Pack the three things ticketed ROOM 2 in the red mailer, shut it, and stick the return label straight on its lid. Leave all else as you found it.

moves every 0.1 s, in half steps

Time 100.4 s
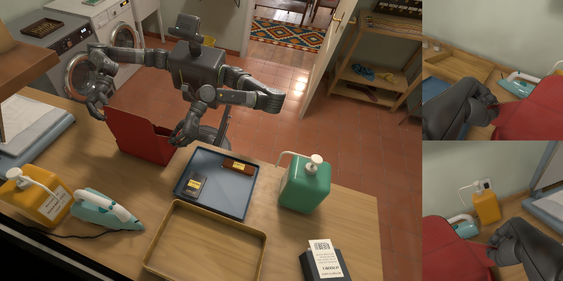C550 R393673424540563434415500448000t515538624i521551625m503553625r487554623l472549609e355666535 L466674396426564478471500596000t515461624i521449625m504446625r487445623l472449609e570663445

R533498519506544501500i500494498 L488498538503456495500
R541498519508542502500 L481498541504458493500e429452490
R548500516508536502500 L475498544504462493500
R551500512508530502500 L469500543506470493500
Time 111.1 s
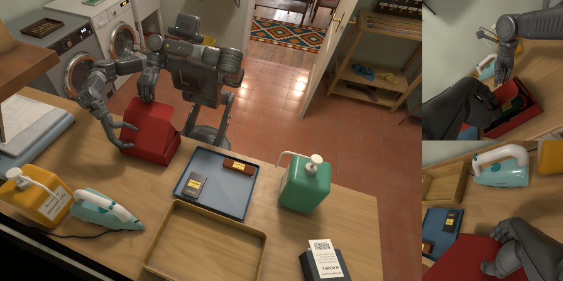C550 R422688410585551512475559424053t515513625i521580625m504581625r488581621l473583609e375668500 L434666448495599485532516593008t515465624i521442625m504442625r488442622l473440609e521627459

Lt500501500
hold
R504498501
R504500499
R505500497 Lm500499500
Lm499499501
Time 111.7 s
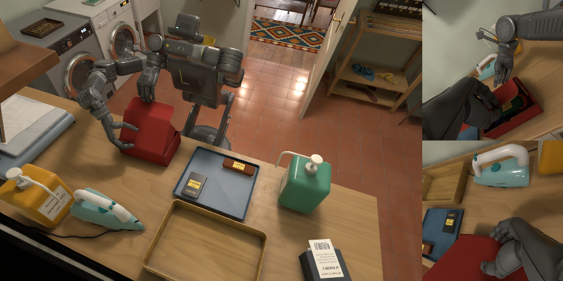C550 R422689409585552512475559424053t515513625i521580625m504581625r488581621l473583609e375668499 L434666448495599485532516593008t515465624i521442625m504442625r488441622l473439609e521627459

R504498501
hold
Lm500499500
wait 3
R504498503 Lm501500500
hold
hold
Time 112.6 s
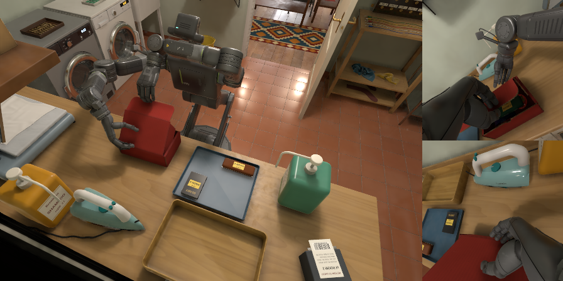C550 R422689409585552512475559424053t515513625i521580625m504581625r488581621l473583609e375668499 L434666448495599485532516593009t515465624i521442625m504441625r488441622l473439609e521627459

R504498501 L502510502485500505500
R504498501498500502500l499500500 L504528503467498512500
R505500505495500503500 L506546509447498518500
R505500507491500504500 L509558516434500521500
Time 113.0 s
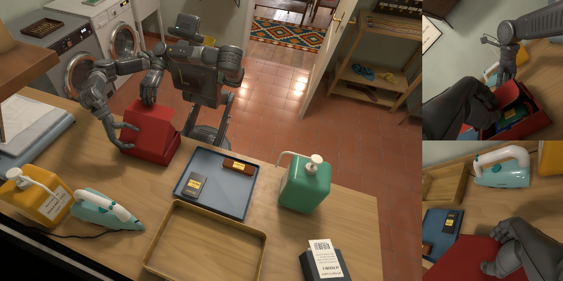C550 R423689410584553510474557422053t515513625i521580625m504581625r488581621l473584609e374668500 L434672448487591460529542586010t515466624i521442625m505442625r488441622l473439609e521626461

R504502509489500504500 L507570516430500523500t500498500m499499501
R504502509487502503500 L504574509436500522500
R505502507487502503500 L500570498460500514500t500497500
R505502507487500505500 L498556487484500507500e456542475
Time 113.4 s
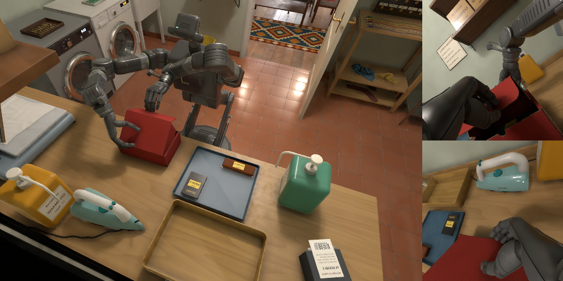C550 R423689411583556505472549417053t515513625i521580625m504581625r488581621l474583609e371669503 L434685449477568431522573565009t515466625i521442625m504442625r488441622l473439609e508627465

R505500507487500505500l498498501 L498544481498500502500e478554457
R505500507487500505500 L496538479e489554455
R505498507487500503500l498499501 L496530479t500501500e492542468
R505498507489500504500l497499500 L498522481e495524483
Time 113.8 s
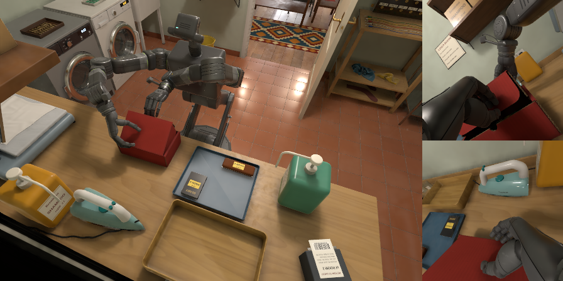C550 R423690412580559500470539413053t515513625i521580625m504581625r488581621l473583610e368670507 L432692445476568431522573564008t515464625i521442625m504441626r488441622l473439609e505636457

R505498505492500500500 L498512487
hold
R504498501500500500500l498499500 Li501499501m501500500
hold
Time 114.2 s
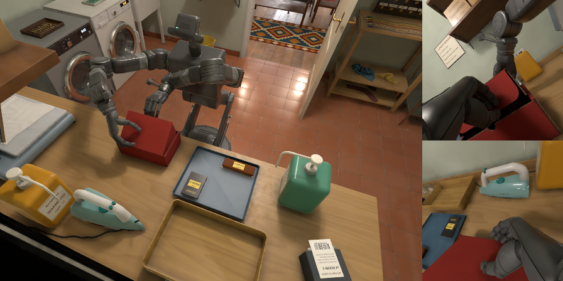C550 R423690412580560498470537412053t515513625i521580625m504581625r488581621l472583609e367670508 L432693444476568431522573564008t515465625i521443625m504442625r488441622l473439609e505637457

Li501498501
R502500502498500500500 L502502498502500500500
R503500505493500503500l499499500 L501504496506500499500
R504502509485502505500 L500514498509500496500i500497500m499500500
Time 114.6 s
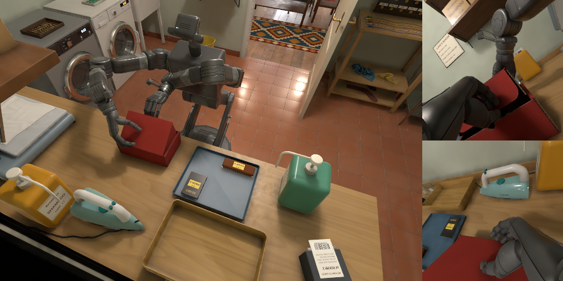C550 R423690412579561496470534411052t516513625i521580625m504581625r488581621l472583609e366670509 L432693444477570432523572566008t515465625i521443625m505442625r488441622l473439609e505637456

R505506513476502509500 L502524500513500495500
R507508516472500509500l501500500e477504534 L504528503515500495500i500497500
R508506512476500507500 L504522501515498497500i499500500m500498501
R506504509480500506500 L505512503513498497500
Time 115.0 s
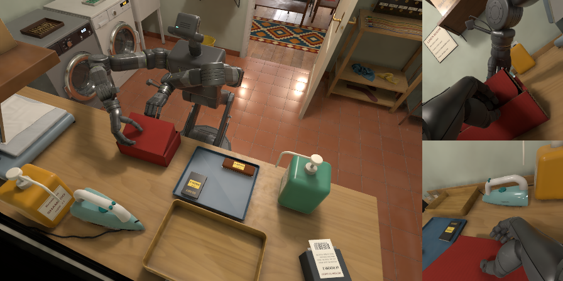C550 R424691414576563485468517407051t516515625i521580625m504581625r488581621l472582609e362671514 L432698445479576439525565572008t515465625i521440625m504444624r488441622l473439609e506639454

R506506509480500506500 L507506507m500496502
R506508509478500508500t497498499 L511492518i500501500
R508510512473500511500 L515474527500500500500m500495502
R508512512469500512500t495498500 L526450532506500499500m500498500e529470510
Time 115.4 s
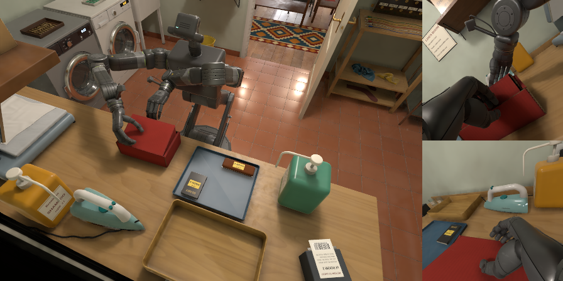C550 R424692415572564475468499405052t518514624i521580625m504581625r488581621l472582609e360672519 L434696449480578441525563574009t515465625i521442625m504440626r488441622l473439609e506639454

R507512514467500512500 L542430525515500495500m500501499e564462505
R507514514467500512500t494498500 L552420515524500493500e590464498
R506514511469500512500 L556422503526500491500e597474495
R507512507473500511500t494498500 L549434500524500491500
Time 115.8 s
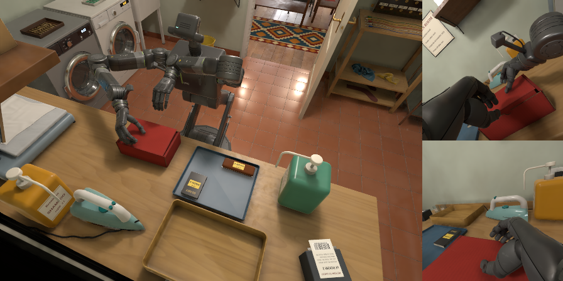C550 R425695417567563461469477408052t516514624i521580625m504581625r488581621l472582609e357676523 L444681452484587453528549582009t515465625i521442625m504441625r488441622l473439609e522632455

R503512507478500508500 L537450499520500494500
R501508504485500505500t495498500 L522468500511500496500
R502504502491500502500 L512484500
hold
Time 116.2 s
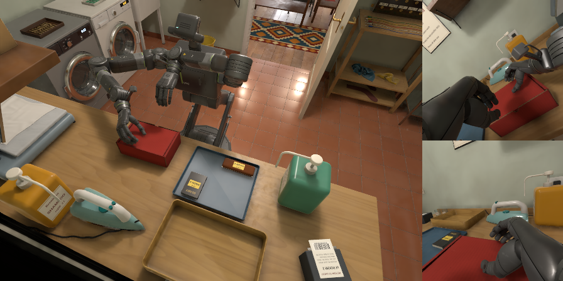C550 R426696418566561456470468410051t515514624i521580625m504581625r488581621l472582609e356681525 L448676452486590460529543586009t515465625i521442625m504441625r488441622l473439609e530631454

R500500500 L502500502500500500500
Rt496497500
L502498500
hold
R500496500 L506496499t500503500i500497500m500497500r500498500l500497500
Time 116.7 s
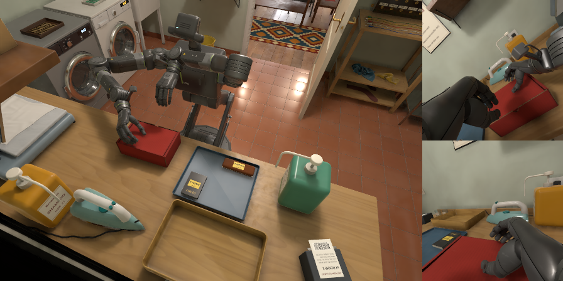C550 R426696418566561456470468410052t515514624i521580625m504581625r488581621l472582609e356681525 L448676452486591460530542586009t515465625i521442625m504441625r488441622l473439609e530631454

R497472504 L526494491498502502500t500508500i500492500m500492500r500492500l500491500
R494440509501502504500e500456508 L553488482493504503500t500508500i500492500m500492500r500492500
R481416533507504514500t501500500e498426528 L582480470491506504500m500494500
R469410561515508527500t503501500e494414552 L603474464489508506500
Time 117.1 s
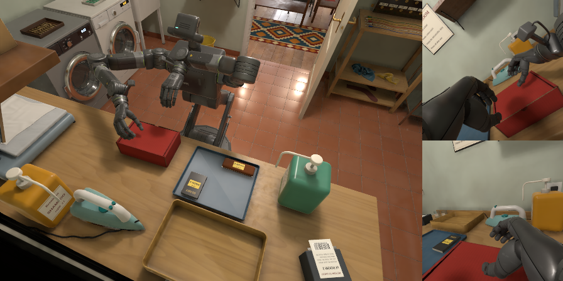C550 R423687420563564456469468410054t511511624i521580625m504581625r488581621l472582609e356674527 L457674448484589457531546583024t515473625i521434625m504433625r488433622l473431609e542633453

R453422589521512537500t504502500 L615472458487510505500i500499500
R445440599527512540500 L613472458487510505500e658558518
R438450604528514542500 L606474458487508503500e649568528
R436450603528514544500 L597476463489508504500e633574537
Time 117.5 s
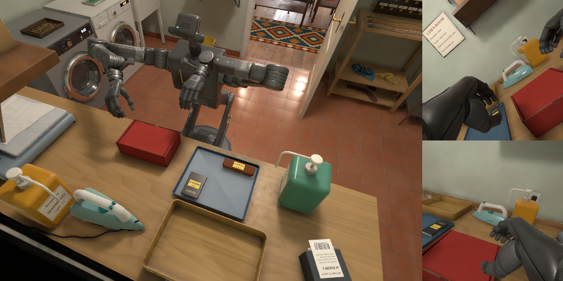C550 R412674439540584463469475408052t515513624i521580625m504581625r488581621l472582609e355661541 L479669439477584450534555577026t515473625i521433625m504432625r488433622l473430609e573643456

R438452604528514544500 L575484470491506502500e601568533
R440452602528512542500 L553486480493504503500e568548528
R441456598527512540500 L527494489
R446458587523512537500 L509494498
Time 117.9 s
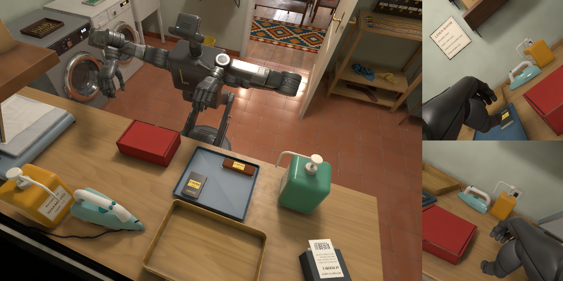C550 R399666459511597477466482407052t515513624i521580625m504581625r488581621l472582609e356654551 L490666435474581447536559573026t515473625i521433625m504432625r488433622l473430609e588654461

R458468567518510530500 L500500502500500500500
R470478545514506521500 L500498502
R485488523
hold
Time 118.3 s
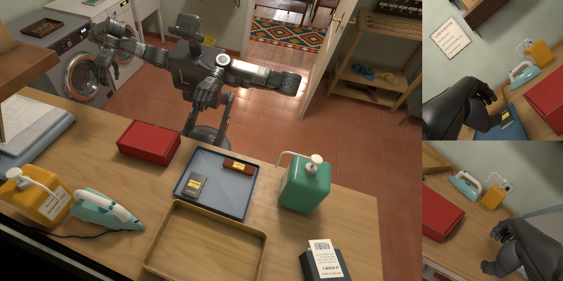C550 R392661470495599487465486408052t515513624i521580625m504581625r488581621l472582609e357651554 L490666435474581447536559573026t515473625i521433625m504432625r488433622l473430609e589654461

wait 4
R500500500 L500498502
hold
hold
L500500500
hold
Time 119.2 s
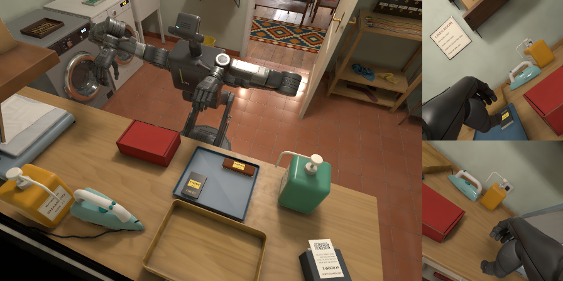C550 R391661470495599487464486408052t515513624i521580625m504581625r488581621l472582609e357652554 L490666435474581447536559573026t515473625i521433625m504432625r488433622l473430609e588654461

hold
B500501500
B500506500
B500513500
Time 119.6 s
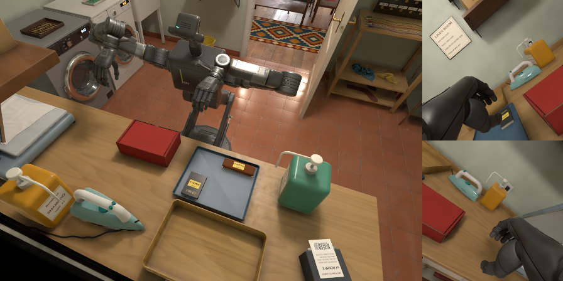C550 R392662470495599487464486408052t515513624i521580625m504581625r488581621l472582609e357652553 L490666434474581447536559573026t515473625i521433625m504432625r488433622l473430609e589654461

B499521500
R509496498 B499528500
B499534500
B499540500
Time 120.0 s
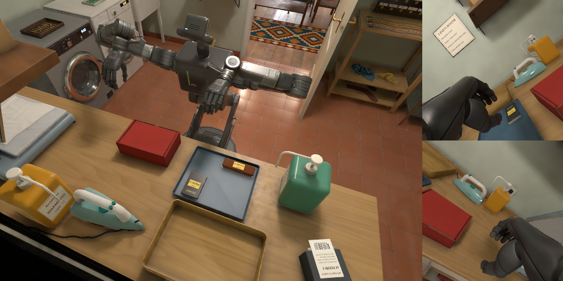C550 R402661466495599487465486408052t515513624i521580625m504581625r488581621l472582609e367651549 L500666431474581447536559573026t515473625i521433625m504432625r488433622l473430609e599654458

B498546500
B498552500
B498557500
B498562500
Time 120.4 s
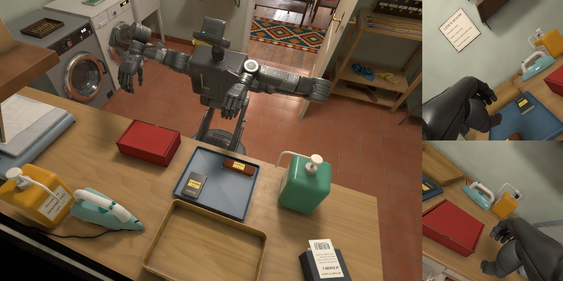C550 R421661459495599487464486408052t515513624i521580625m504581625r488581621l472582609e387651543 L519666424474581447536559573026t515473625i521433625m504432625r488433622l473430609e618654451

B497565500
B497569500
B497571500
B498574499
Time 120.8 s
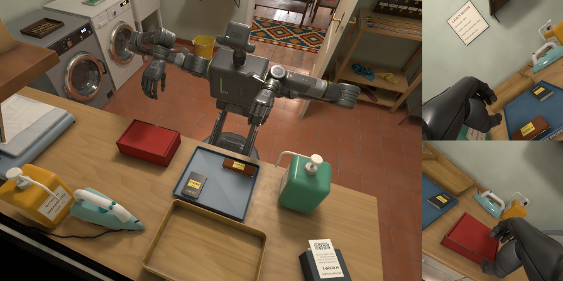C550 R447661450495599487464486408052t515513624i521580625m504581625r488581621l472582609e413652534 L546666415474581447536559573026t515473625i521433625m504432625r488433622l473430609e644654441

B498575499
R502498500 B498576500
B497576500
B497575500
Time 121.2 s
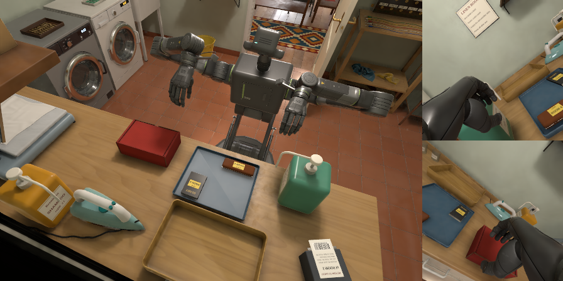C550 R476661440495599487464486408052t515513624i521580625m504581625r488581621l472582609e442652524 L575667404474581447536559573026t515473625i521433625m504432625r488433622l473430609e673654431

B497573500
B497571500
B498569500
B498565500
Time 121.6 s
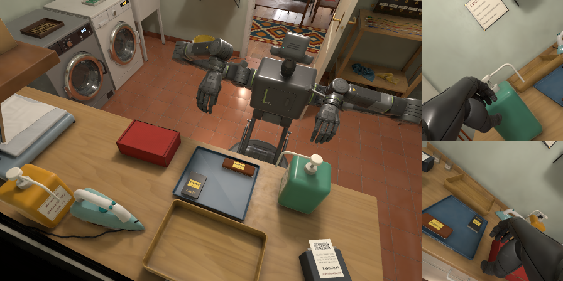C550 R508661429495599487464486408052t515513624i521580625m504581625r488581621l472582609e470652514 L606666394474581447536559573026t515473625i521433625m504432625r488433622l473430609e701654421

B498561500
B498557500
B498552500
B498547500
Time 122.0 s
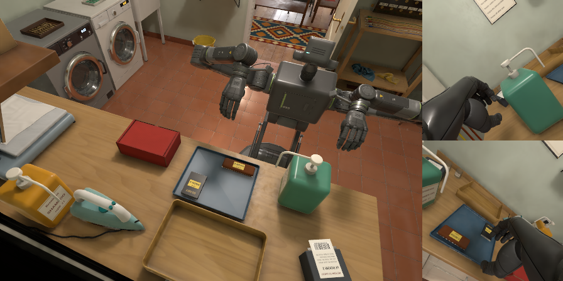C550 R529661421495599487464486408052t515513624i521580625m504581625r488581621l472582609e492652506 L628667386474581447536559573026t515473625i521433625m504432625r488433622l473430609e723654413

B498541499
B499534500
B499527500
B500521500
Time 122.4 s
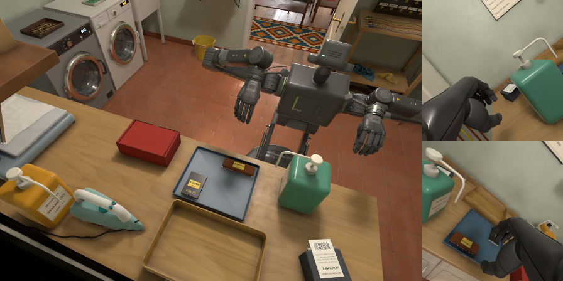C550 R542661417495599487464486408052t515513624i521580625m504581625r488581621l472582609e506652501 L640667382474581447536559573026t515473625i521433625m504432625r488433622l473430609e737654409

B500514500
hold
hold
hold
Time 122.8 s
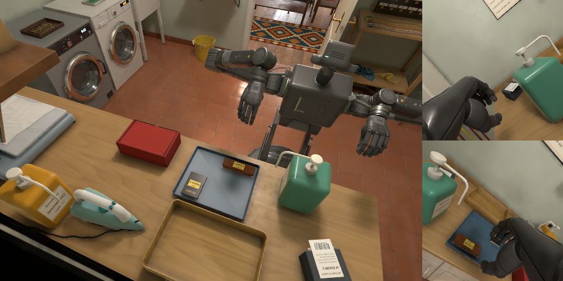C550 R544661416495599487464486408052t515513624i521580625m504581625r488581621l472582609e509652500 L642666381474581447536559573026t515473625i521433625m504432625r488433622l473430609e740654407

hold
hold
L504498501
hold
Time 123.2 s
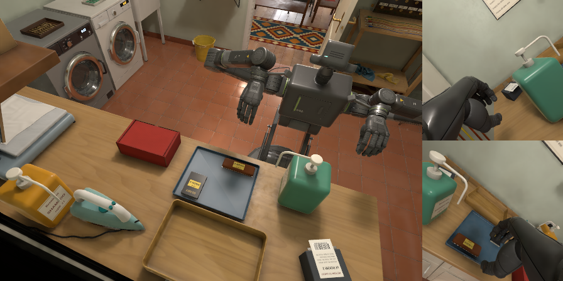C550 R544661416495599487464486408052t515513624i521580625m504581625r488581621l472582609e509652500 L642666381474581447536559573026t515473625i521433625m504432625r488433622l473430609e740654407

hold
hold
L490508478500504500500
L477518452498508502500
L465530421498512502500
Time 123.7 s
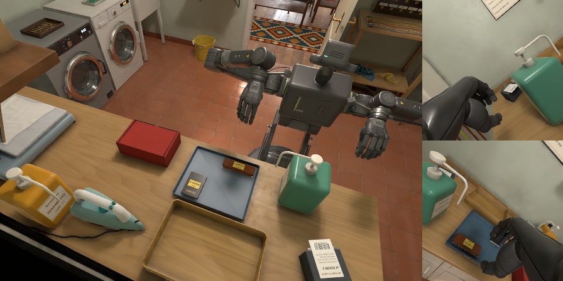C550 R544661417495599487464486408052t515513624i521580625m504581625r488581621l472582609e509652500 L641667378473581448537559572026t515473625i521433625m504432625r488433622l473430609e740656406

L456538405497514504500e489534473
L452542394495516503500e485532473
L449544390495518503500
L449544388495520503500
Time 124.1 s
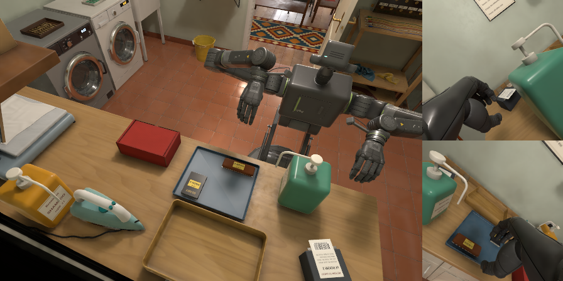C550 R544661416495599487464486408052t515513624i521580625m504581625r488581621l472582609e509652500 L630676356466579449544561566026t515473625i521433625m504432625r488432622l473430609e736663400

L449544388495518505500
L449544388495518505500e456522465
L447542389495518503500
L451536398495518503500
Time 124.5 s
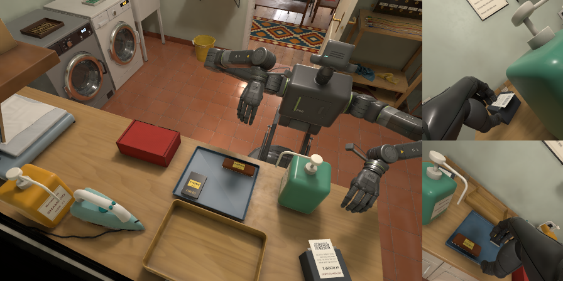C550 R544661416495599487464486408052t515513624i521580625m504581625r488581621l472582609e509651500 L619685333458577453551563558026t515473625i521433625m504432625r488432622l473430609e728667393

L457534410495514503500
L469526430495510503500
L479516453497508504500
L490504478
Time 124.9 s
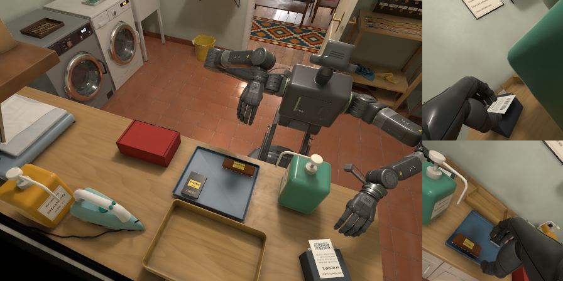C550 R543661416495599487464486408052t515513624i521580625m504581625r488581621l472582609e509651500 L612692319453576455555565553026t515473625i521433625m504432625r488432622l473430609e719670388

hold
hold
hold
hold
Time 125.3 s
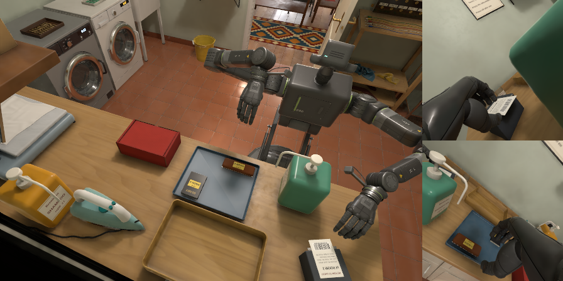C550 R544661416495599487464486408052t515513624i521580625m504581625r488581621l472582609e509651500 L611692318453576455555566552026t515473625i521433625m504432625r488432622l473430609e718671387

L491518494490500510500
L482538488480500520500
L481552482476500526500
L484542478477500524500
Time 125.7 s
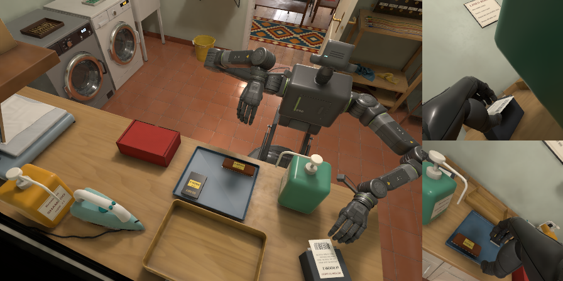C550 R543661416495599487464486408052t515513624i521580625m504581625r488581621l472582609e509651500 L608698315444563446546578543026t515473625i521433625m504432625r488432622l473430609e717688386

L484530478484498517500
L482516480
L479504483
L481502484
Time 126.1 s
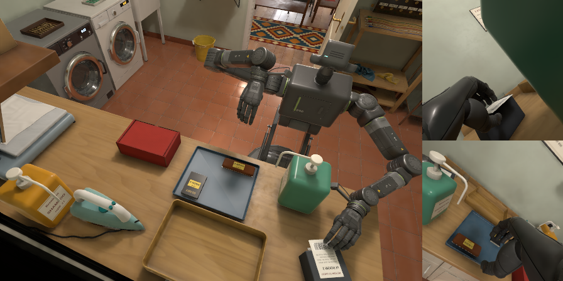C550 R544661416495599487464486408052t515513624i521580625m504581625r488581621l472582609e509651500 L604702310441557443541582540026t515473625i521433625m504432625r488432622l473430609e711702385

L488500489
hold
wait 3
Lt500496500i500503500m500503500r500503500l500502500
Lt500494500i500505500m500505500r500505500l500505500
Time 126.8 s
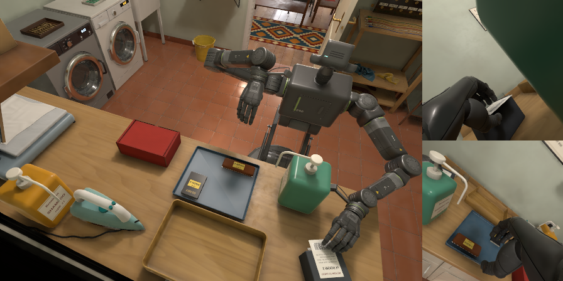C550 R544661416495599487464486408052t515513624i521580625m504581625r488581621l472582609e509651500 L602702309441557443541582540026t515473625i521433625m504432625r488433622l473430609e709702385

Li500505500r500505500
Lt500495500i500505500m500505500r500505500l500505500
Lt500495500i500505500m500505500r500505500l500505500
Lt500495500i500505500m500505500r500505500l500505500
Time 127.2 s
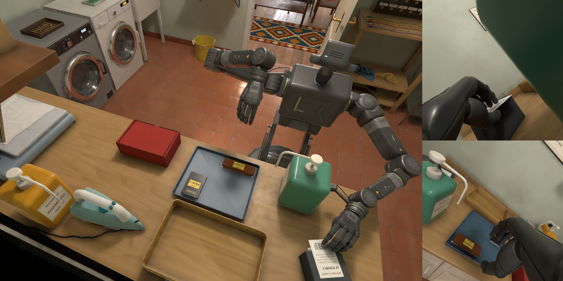C550 R544661416495599487464486408052t515513624i521580625m504581625r488581621l472582609e509651500 L602702309441557443541582540011t515466625i521440626m504439625r488440622l472437609e709702385

Lt500495500i500506500m500505500r500505500l500505500
Lt500495500i500506500m500505500r500505500l500505500
Lt500495500i500506500m500505500r500505500l500505500
Lt500498499i500502499m500501499r500501500l500506500
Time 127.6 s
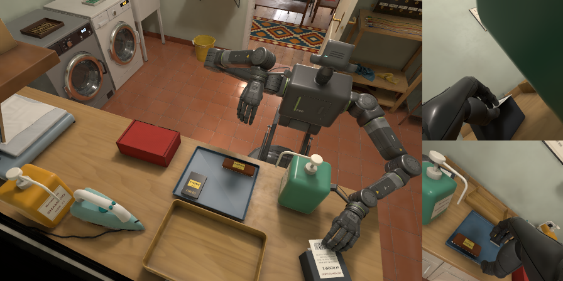C550 R544661416495599487464486408052t515513624i521580625m504581625r488581621l472582609e509651500 L602701309441557443541582539002t515461625i521445626m504444626r488445622l472444609e709702385

Lt500494498i500503498m500501499r500502499
Lt501490496i500505497m500502498r500503498
Lt501489496i500507497m500503498
hold
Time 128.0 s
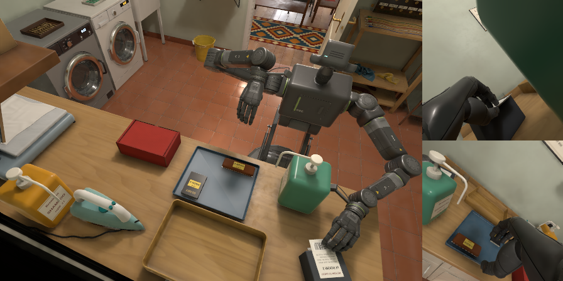C550 R543661416495599487464486408052t515513624i521580625m504581625r488581621l472582609e509651500 L602701309441557443541582539000t515459624i521445625m504444625r487445622l472448609e709702385

L502496500i499508498m501504499l500501500
L501472496t501492497
L502446492i499508497e500442490
L502424488t500494498i500505498m500501500r500501500
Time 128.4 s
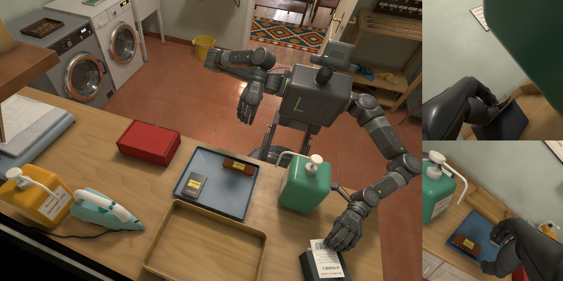C550 R544661416495599487464486408052t515513624i521580625m504581625r488581621l472582609e509651500 L602697308441557443541582540000t515458623i521447625m505447625r487447621l472449609e708697384

L506420491
L512418500502500498500t501496499
L524420513503500496500m500501499
L545422538508498491500
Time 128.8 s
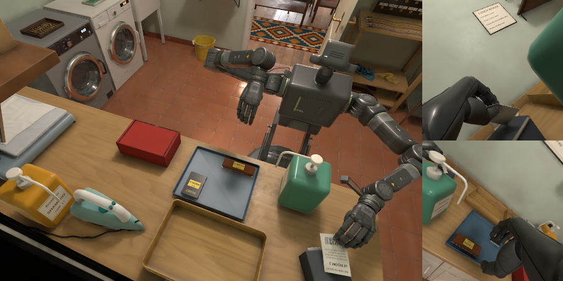C550 R543661416495599487464486408052t515513624i521580625m504581625r488581621l472582609e509651500 L604683307441558444542581540000t515458624i522447625m504446625r487447621l472449609e711681383

L565428560513496488500t501494498i499505498
L580428579515496485500t501493498m500502499
L582434590516496483500t501492497i499506498r500501500e576390570
L574432599515496485500e572404578
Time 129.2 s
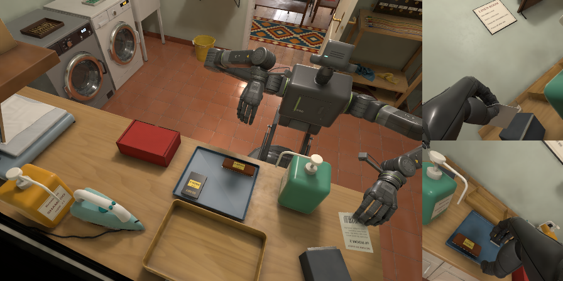C550 R544661416495599487464486408052t515513624i521580625m504581625r488581621l472582609e509651500 L619668322449568448548573549000t515458624i521447625m504446625r487447621l472449609e725659394

L562438606515498487500
L546444613513502488500r501501500
L535446621508506489500
L525448628508508491500e541494541
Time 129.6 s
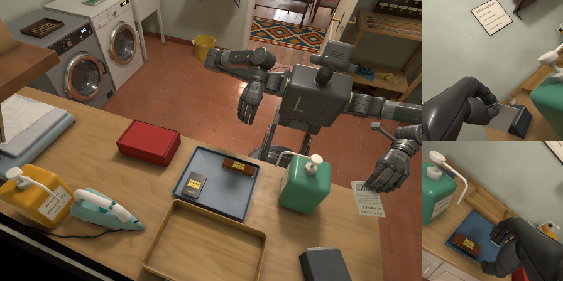C550 R544661416495599487464486408052t515513624i521580625m504581625r488581621l472582609e509652500 L630657344454576454553565554000t515458623i521447625m504446625r488448622l472449609e738650407

L518448632507508493500e532510525
L514450631506508493500e520514512
L513454629506508493500e511510506
L512454623506506493500e503498505
